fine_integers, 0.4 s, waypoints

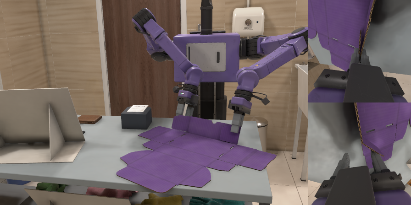R 444 -88 47, 37 -20 -91, 79 -44 42, 61. L 579 131 54, 37 -20 -91, -80 43 -42, 8. Base. Camera 1769 61 493, -94 -20 -26, -19 98 -4
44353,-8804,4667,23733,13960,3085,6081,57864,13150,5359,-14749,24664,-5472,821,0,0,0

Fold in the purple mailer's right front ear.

48942,-5927,5877,23746,13951,3104,6579,57871,13148,5203,-14679,24722,-5393,619,4,0,-1
